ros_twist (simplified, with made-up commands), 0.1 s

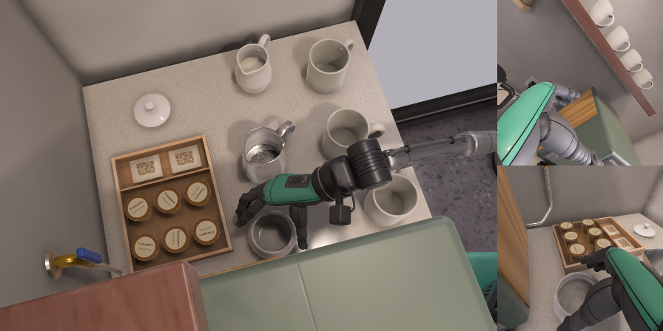R 521 -507 73, 46 32 -83, 61 -79 3, 96, tips 15 -13 123, 21 105 125, 4 106 125, -13 107 122, -28 104 102. L 467 115 489, 11 -99 -2, -99 -11 1, 96, tips 15 12 123, 21 -106 124, 4 -106 125, -13 -107 122, -28 -104 102. Camera 598 -382 889, -12 -29 -95, -86 51 -5

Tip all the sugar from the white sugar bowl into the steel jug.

right_twist: {linear: {x: -0.036, y: -0.005, z: 0.190}, angular: {x: 0.00, y: 0.00, z: 0.00}}
right_gripper: {position: 0.096}
right_thumb: {thumb_x: 0.000, thumb_y: 0.000, thumb_z: 0.000}
right_index: {index_x: 0.000, index_y: 0.000, index_z: 0.000}
right_middle: {middle_x: 0.000, middle_y: 0.000, middle_z: 0.000}
right_ring: {ring_x: 0.000, ring_y: 0.000, ring_z: 0.000}
right_little: {little_x: 0.000, little_y: 0.000, little_z: 0.000}
left_twist: {linear: {x: 0.000, y: 0.000, z: 0.000}, angular: {x: 0.00, y: 0.00, z: 0.00}}
left_gripper: {position: 0.096}
left_thumb: {thumb_x: 0.000, thumb_y: 0.000, thumb_z: 0.000}
left_index: {index_x: 0.000, index_y: 0.000, index_z: 0.000}
left_middle: {middle_x: 0.000, middle_y: 0.000, middle_z: 0.000}
left_ring: {ring_x: 0.000, ring_y: 0.000, ring_z: 0.000}
left_little: {little_x: 0.000, little_y: 0.000, little_z: 0.000}
